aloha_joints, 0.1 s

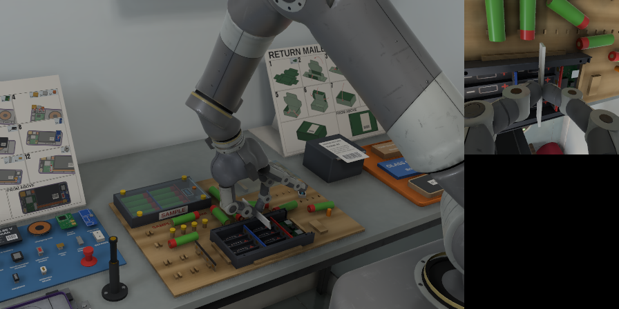R joints -45 40 -35 112 -14 48 92, 540 31 80, -1 -40 -92, 4 -91 40, 0, tips 0 -12 175, 30 102 174, 0 10 178, -30 106 172. Torso joints 755. Camera -261 594 720, 75 -47 -47, -49 -87 7
[-0.780, 0.696, -0.606, 1.948, -0.251, 0.836, 1.611, 0.00, 0.000, -0.012, 0.175, 0.030, 0.102, 0.174, 0.000, 0.010, 0.178, -0.030, 0.106, 0.172, 0.755]

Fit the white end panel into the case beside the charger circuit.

[-0.791, 0.714, -0.670, 2.020, -0.298, 0.771, 1.629, 0.00, 0.000, -0.006, 0.173, 0.030, 0.104, 0.172, 0.000, 0.001, 0.174, -0.030, 0.107, 0.171, 0.755]
